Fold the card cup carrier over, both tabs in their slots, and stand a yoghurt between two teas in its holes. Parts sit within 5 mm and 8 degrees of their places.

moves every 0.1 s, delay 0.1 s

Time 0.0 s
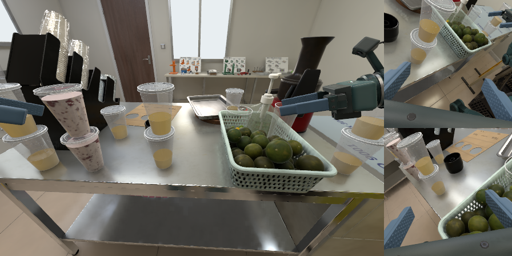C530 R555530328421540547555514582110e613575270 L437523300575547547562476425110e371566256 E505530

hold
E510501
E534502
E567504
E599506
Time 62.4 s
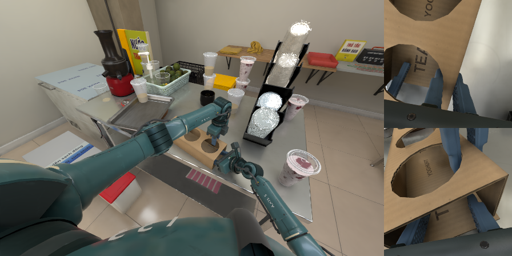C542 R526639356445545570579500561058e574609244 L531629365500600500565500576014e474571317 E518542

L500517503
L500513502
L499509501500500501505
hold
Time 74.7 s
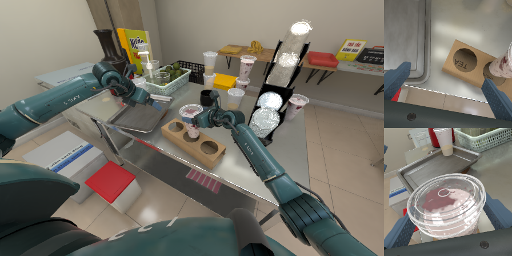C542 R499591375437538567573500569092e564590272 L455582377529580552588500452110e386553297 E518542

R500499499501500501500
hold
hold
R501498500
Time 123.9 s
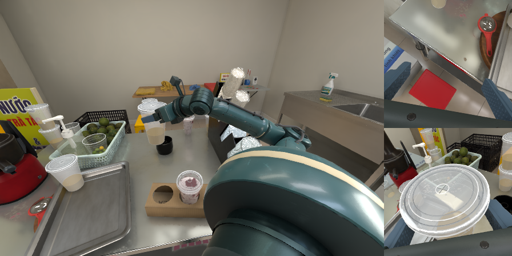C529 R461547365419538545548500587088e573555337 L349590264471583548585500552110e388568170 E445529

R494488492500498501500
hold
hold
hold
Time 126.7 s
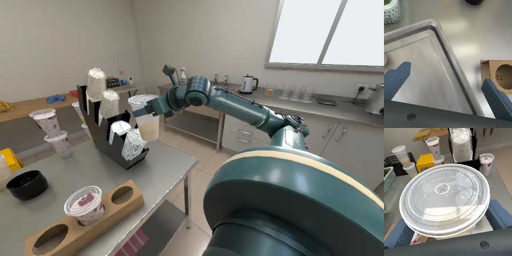C529 R459543362418537543546500589088e572553339 L349590264471583548585500552110e388568170 E445529

hold
hold
hold
E504500
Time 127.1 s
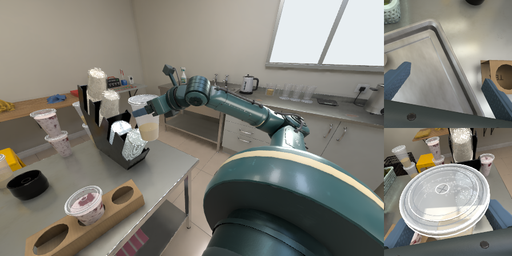C529 R459543362418537543546500589088e572552338 L349590264471583548585500552110e388568170 E445529

E521503
E550508
E583514
E612519
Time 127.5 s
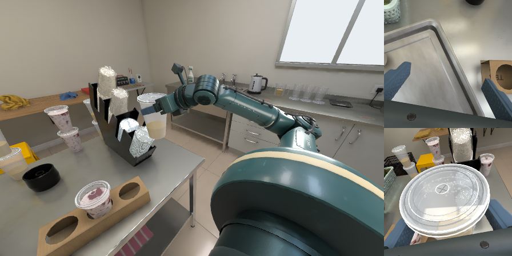C530 R470542365422537550554500584088e582552332 L353589276475583550589500545110e384567179 E450530

E632523
E639524
E633523
E614519
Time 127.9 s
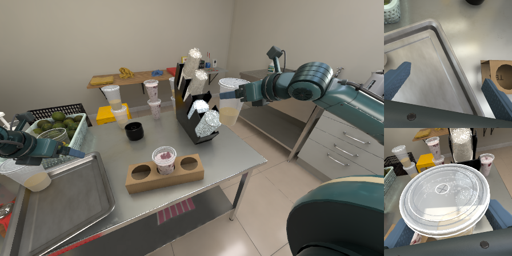C535 R545540361458537583589500545088e624550276 L399587344504583556600500493110e376565245 E481535

E585514
E549508
hold
hold
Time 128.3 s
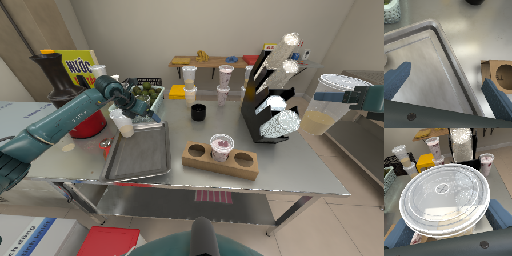C539 R596538331495537593600500505088e634548221 L456585376527583550588500453110e395563294 E505539

hold
hold
hold
hold
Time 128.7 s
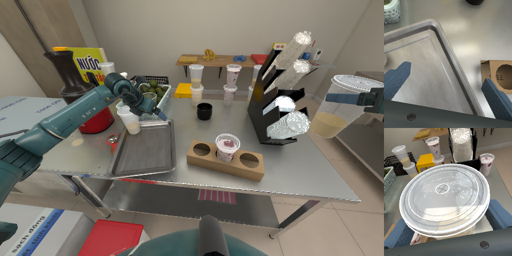C539 R599538328498537593600500502088e633548218 L460585377528583549587500451110e397563297 E506539

R498513501500499500500 L496501501503506493500
R495528502 L492501502506512485500
R490540501500499500500 L488501502510514481500
R485547498500498500500 L488500503514513479500
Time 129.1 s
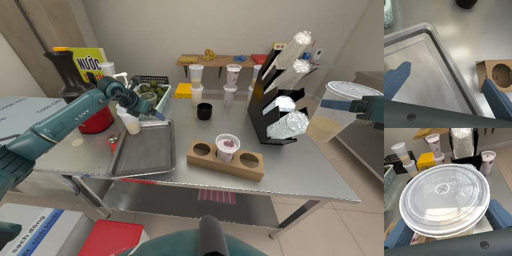C539 R597544329497537593600500503088e633551217 L459586377541577549582493443110e392565293 E506539

R480548497500497500500 L487500504518509479500
R476544498500496500500 L486499504520505481500
R478533500500496500500 L488499503517502486500
R484521503500497500500e504484509 L491499502512499490500
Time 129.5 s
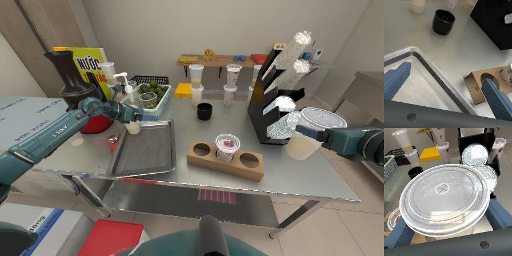C539 R588567328492537592600500508088e632556215 L452585379569542558569486429110e385574278 E506539

R487516504500497500500e504479513 L494499502509498492500
R488515504500497500500e504483512 L494500502509498493500
R489515504500497500500e501500510 L494500502509497493500
R484520511500495500500 L491500502511494491500
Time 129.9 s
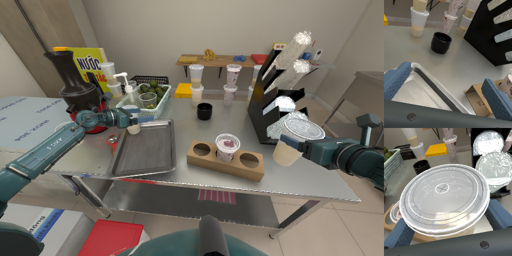C539 R582574330488537592599500513088e633550219 L449584380572526565569488429110e385579274 E506539

R475527519499491500500 L486499503514489488500
R472529526499488500500 L481501505514483487500
R475526530500487500500 L476503506511478488500
R482519526500489500500 L476503504506477492500
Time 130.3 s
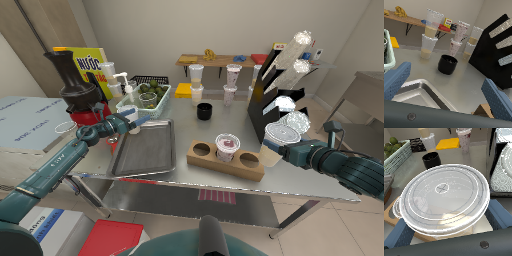C539 R572586340475538589596500527088e628570231 L441585382558498582581487442110e393595263 E506539

R490511517500493500500 L482501503502481496500
R495506511500496500500 L486499503500484498500
R496505509500496500500 L484501502498485499500
R498503506 L480503502494483501500
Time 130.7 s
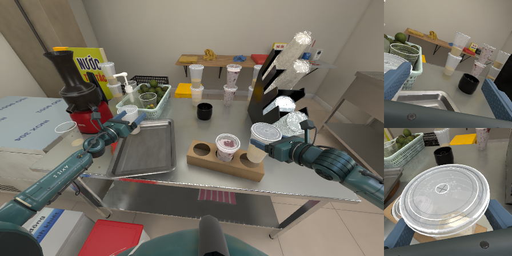C539 R567590347467537587593500536088e626573236 L435585384535493593592483464110e386587263 E506539

R499501502 L480505502490482503500
L478506502486482506500
L478508502482483508500
L479508501479484509500
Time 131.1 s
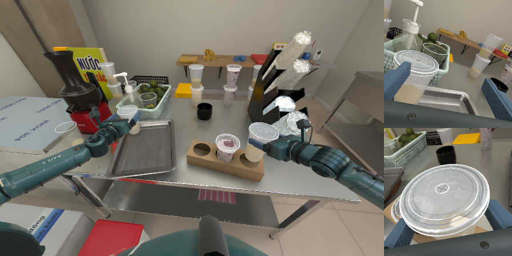C539 R566591349465537586592500538088e626573238 L426588384509508599598485492110e378571269 E506539

L484508500480488509500
L489506499484493507500
L494503500491497503500
hold
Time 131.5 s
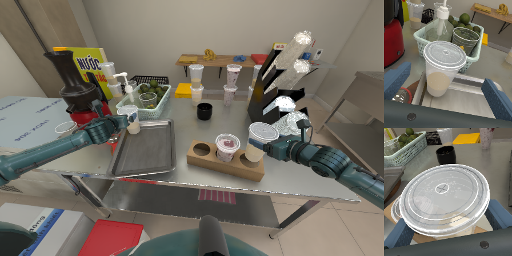C539 R566591349465537586592500538088e626573238 L419591385489535593599499512110e378564275 E506539

hold
R500502501
R499514502
R497527503
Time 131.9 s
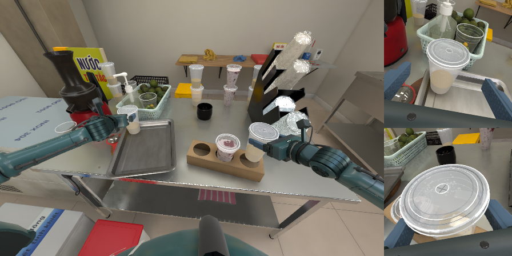C539 R566592349465537586593500538088e625574238 L418591385488538592599500513110e378564275 E506539

R497537502
R499541500
R500535499
R500525499
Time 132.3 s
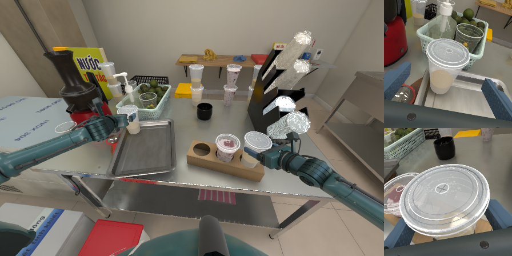C539 R566607350465537586593500538088e622580237 L418591385488538592599500513110e378564275 E506539

R500514499
hold
R500500500
hold
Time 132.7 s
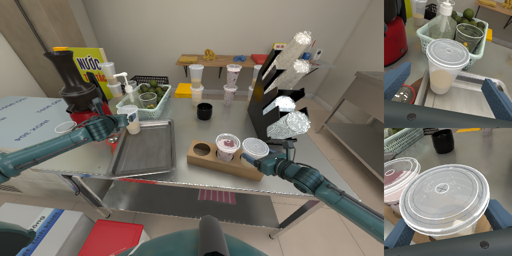C539 R566614350465537586593500538088e620584236 L418591385488537592599500513110e378564275 E506539

hold
R499501500
R499502500
R499504499
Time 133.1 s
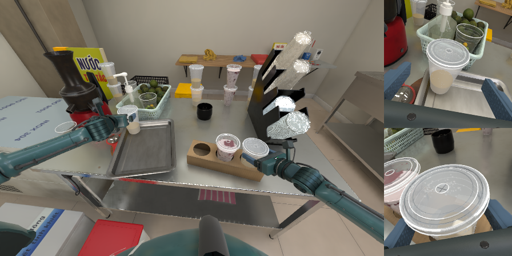C539 R565614350465537586593499538088e620584237 L418591385488537592599500513110e378564275 E506539

R500500500
hold
hold
hold
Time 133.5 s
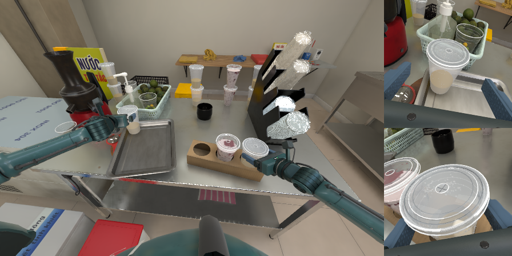C539 R565614350465537586593500538088e620584237 L418591385488537592599500513110e378564275 E506539

hold
hold
R499499499 L498511511
R498498499 L496523523
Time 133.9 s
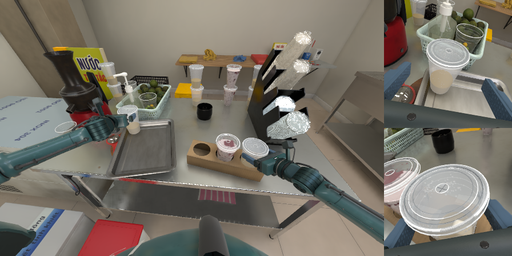C539 R565614350465537586593500538088e620584237 L418592385488537592599500513110e379565276 E506539

R498498500 L495529531
L495529535500500501500
R499500499 L495525536
R500501499500499500518 L495519535
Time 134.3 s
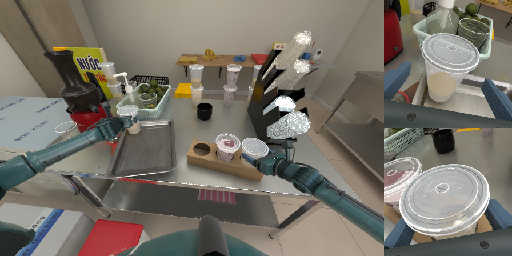C539 R565613350465537586593500538088e620584237 L416602398488537592599500513110e386570282 E506539

L496512528
R500501500500500500500 L497508519500500500497
L498504511
R501499498 L499502505500500500497
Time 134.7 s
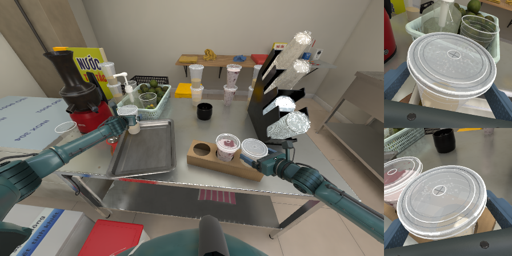C539 R565614349464537586592500539106e620583237 L415609410488537592599500513108e395574291 E506539

R506494487 L499501501500500500497
R511489475 L500500500500500500497
R515484465 L500499500500500500497
R517482461 L500500500500500500497
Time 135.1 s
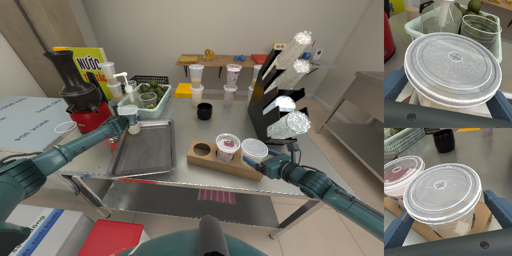C539 R567611344464537586592500538106e623580231 L414609412488537592599500513102e396574291 E506539

R514480466 L500500500500500500497
R511477473 L500500500500500500497
R510477478 L500500500500500500497
R507478483 L500500500500500500497
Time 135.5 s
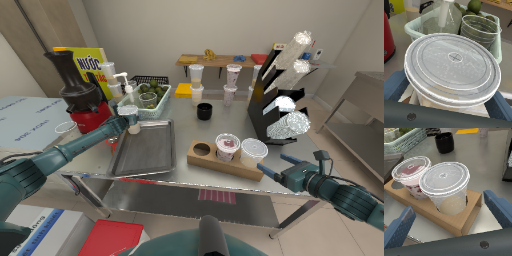C539 R574602328464538586592500538106e630564218 L414609412488537592599500513096e396574292 E506539

R504480488e503480487 L500500500500499500497
R502488495e500493493 L500500500500499500497
R501497499e500499497 L500501500500500500497
Re500501499 L500500500500500500497
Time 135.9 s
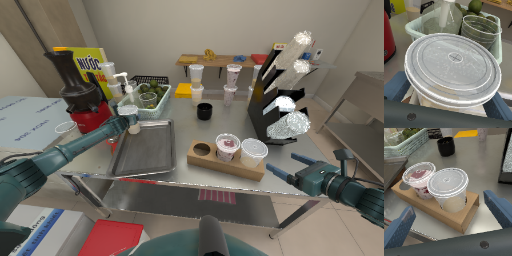C539 R576594323464538585592500538106e632555213 L414609412488537592599500513090e397574292 E506539

hold
L500500500500500500497
L500497500
L501486500500500500497
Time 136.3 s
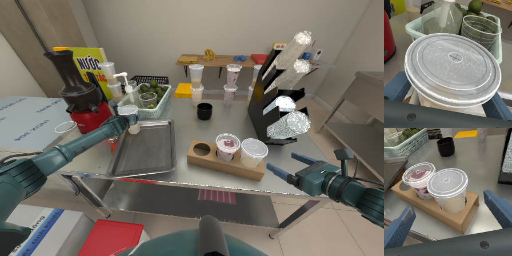C539 R576594323464538586592500538106e632555213 L414609412488537592599500513088e396574292 E506539

L503474499500501500500
L511471497500504500497
L521474494500507500500
L529479492500509500500
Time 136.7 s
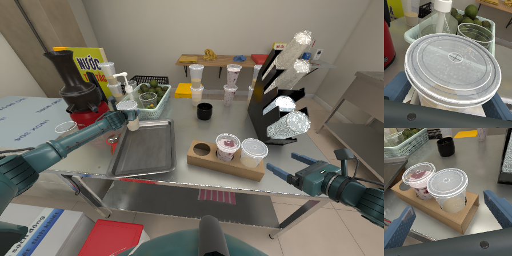C539 R576594323465538586592500538106e632555213 L417600411490537592599500511087e394569291 E506539

L534484489500510500497
L540485487500512499500
L545485485500514499500
L551485481500516500500
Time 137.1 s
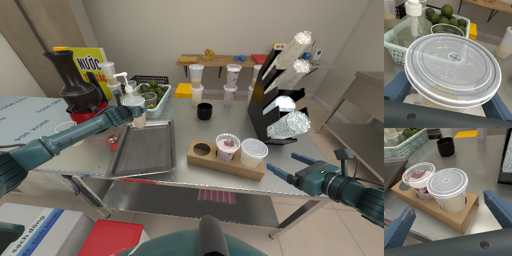C539 R576594323465538586592500538106e632555213 L432592406505538592600500495087e391566290 E506539

L555485478500517500500
L557488477500518500500
L557491476500518500500
L558494474500518500500
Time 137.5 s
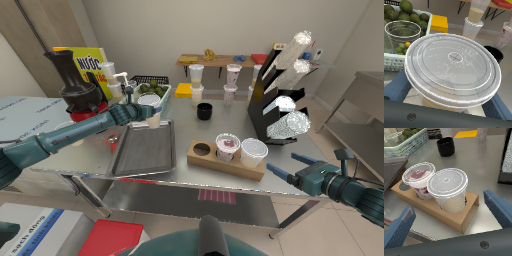C539 R576594323465538586592500538106e632555213 L458586395531538587594500466087e390562292 E506539

L558496474500518500500
L557500473500518499500
L556503473500518499500
L556507473500518500500
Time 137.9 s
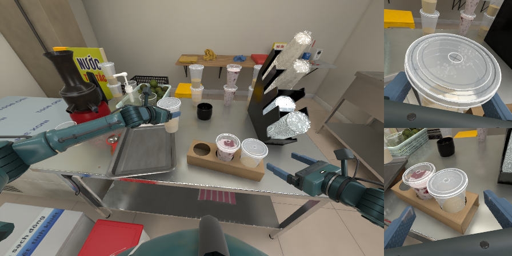C539 R576594323465538586592500538106e632555213 L484585382554538575581500442087e395561296 E506539

L555509473500517500500
L550512475500516500500
L544513478500514500500
L535512482500511500500
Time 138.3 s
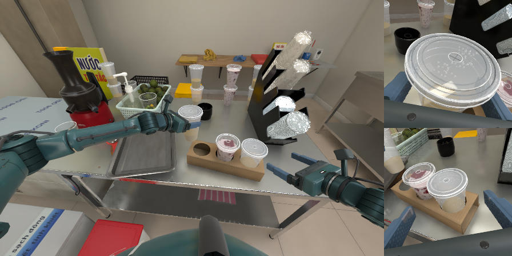C539 R576594323465538586592500538106e632555213 L504589372570538561566500425087e401562301 E506539

L525509487500508500500
L512504493500504500500
hold
hold
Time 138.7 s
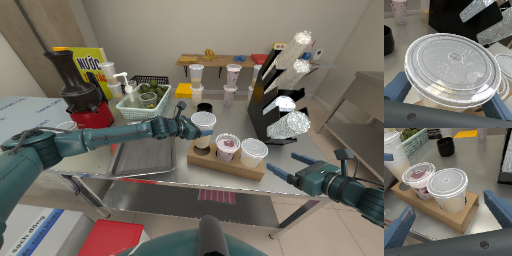C539 R576594323465538586592500538106e632555213 L516593366576538552556500417087e407562304 E506539

L500500500
L500503500
L500515498
L500528496e502523492
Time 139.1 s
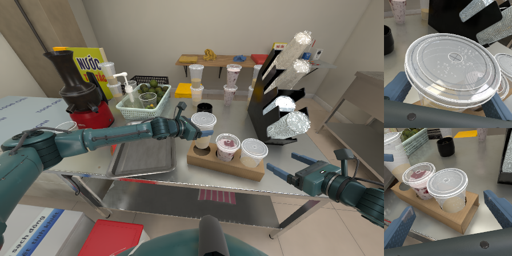C539 R576594323465538586592500538106e632555213 L516594366576538552556500417087e407562304 E506539

L500538497e505529490
L500540499e507526491
L500535499e507520493
L500524499e505514495
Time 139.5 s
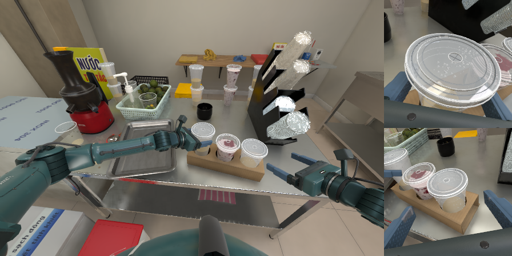C539 R576595323465538586592500538106e632555213 L516609365577538552556500417087e409573300 E506539

L499512500e502507497
Le500502499
hold
hold
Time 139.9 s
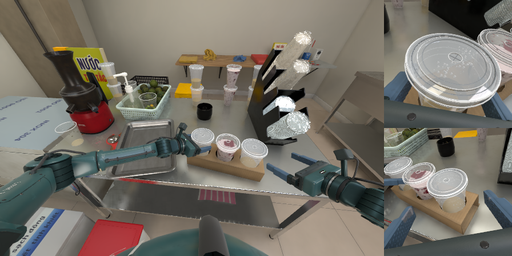C539 R576595323465538586592500538106e632555213 L516615365577537552557500418087e410577299 E506539

L500500499
L500501499
L500502499
L500503500
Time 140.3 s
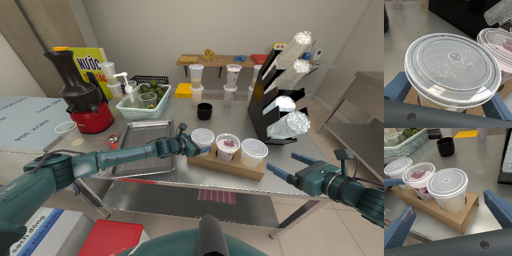C539 R576594323465538586592500538106e632555213 L516616364576538552557500418087e410578299 E506539

L500504500
L499505500
L500500500
hold
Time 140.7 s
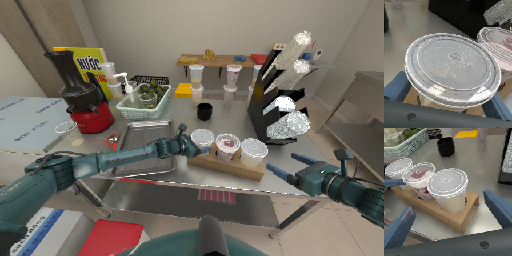C539 R576594323465538586592500538106e632555213 L516616365577537553556500417087e411578299 E506539

hold
hold
hold
hold
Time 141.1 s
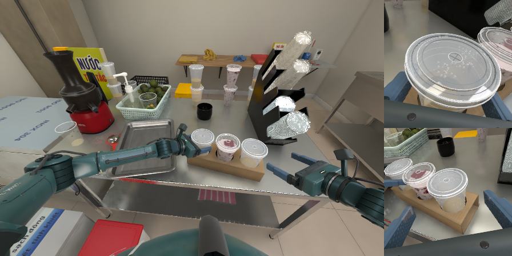C539 R576594323465538586592500538106e632555213 L516616365576537553557500418087e411578299 E506539

L499500500500500500519
hold
hold
hold
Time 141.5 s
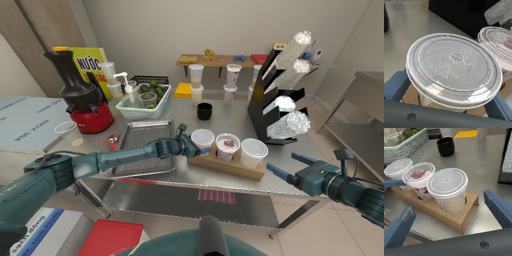C539 R576594323465538586592500538106e632555213 L516616365576537553557500418097e410578299 E506539

hold
hold
L498499498
L490495492
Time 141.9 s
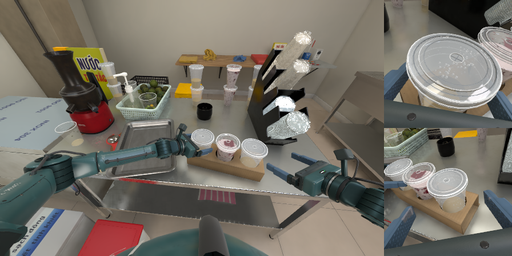C539 R576594323465538586592500538106e632555213 L516616364576537552557500418106e410578299 E506539

L480490486
L472486482
L469484479
L470482478
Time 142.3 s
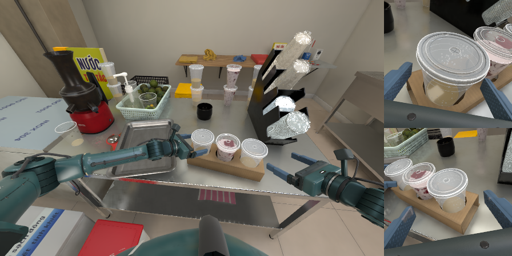C539 R576594323464538586592500538106e632555213 L506611358576537553557500418106e397574292 E506539

L472478480
L476472484
L482470488
L487474491
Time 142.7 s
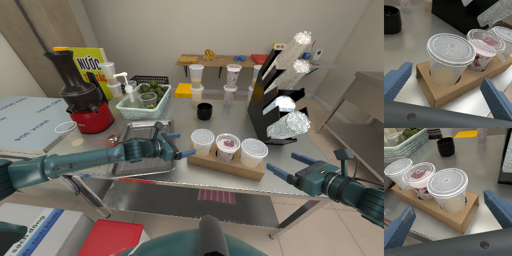C539 R576594323464538586592500538106e632555213 L495602350576537553557500418106e388567287 E506539

L492482494
L496492497
hold
hold
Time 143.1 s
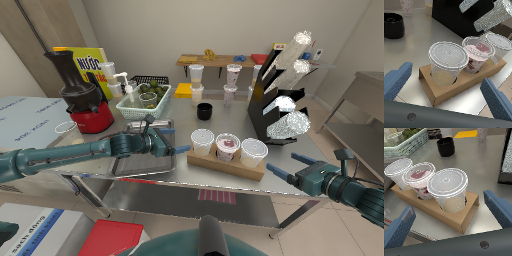C539 R576594323465538586592500538106e632555213 L491594347576538552557500418106e383560284 E506539

hold
hold
hold
hold
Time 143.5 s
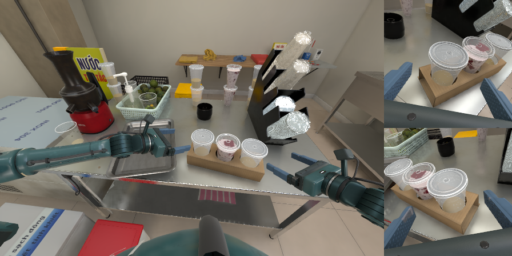C539 R576594323465538586592500538106e632555213 L491594347576538552556500417106e383560284 E506539

hold
hold
hold
hold
